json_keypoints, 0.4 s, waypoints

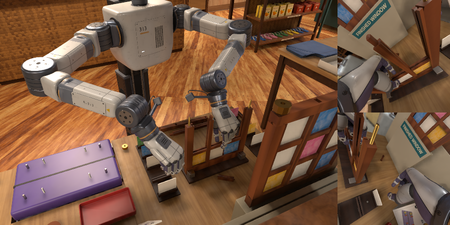R 641 -297 152, 0 0 -100, 91 42 0, 9, tips 15 29 125, 15 64 126, 6 43 74, -10 40 66, -22 40 59. L 635 -67 115, 0 -1 -100, -97 24 0, 9, tips 15 -30 124, 15 -64 125, 7 -44 68, -10 -41 60, -22 -41 54. Base. Camera 1019 -579 719, -64 48 -60, 61 79 -3
{"right": {"points": [641.3, -297.5, 272.3, 627.4, -303.6, 152.3, 654.2, -291.3, 152.2], "thumb": [14.9, 29.4, 124.8], "index": [15.0, 64.4, 125.6], "middle": [6.2, 43.3, 74.4], "ring": [-9.8, 40.4, 66.0], "little": [-21.7, 39.6, 59.0]}, "left": {"points": [635.1, -65.8, 235.3, 620.5, -63.4, 115.3, 649.1, -70.5, 115.3], "thumb": [14.8, -29.7, 124.0], "index": [15.0, -64.4, 125.3], "middle": [7.0, -44.0, 67.6], "ring": [-9.8, -41.1, 60.3], "little": [-21.8, -40.5, 54.1]}, "base": [0.0, 0.0, 0.000]}

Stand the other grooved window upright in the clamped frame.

{"right": {"points": [641.0, -297.1, 271.7, 627.4, -303.2, 151.8, 653.8, -291.0, 151.7], "thumb": [14.8, 29.5, 124.8], "index": [14.5, 63.4, 125.4], "middle": [6.1, 43.4, 74.6], "ring": [-9.8, 40.4, 65.4], "little": [-21.6, 39.6, 59.1]}, "left": {"points": [577.1, -59.1, 245.3, 560.7, -56.1, 125.3, 593.0, -64.2, 125.3], "thumb": [14.9, -26.6, 124.0], "index": [14.6, -66.2, 125.3], "middle": [5.8, -43.8, 73.6], "ring": [-9.7, -39.5, 64.4], "little": [-21.3, -39.3, 58.9]}}
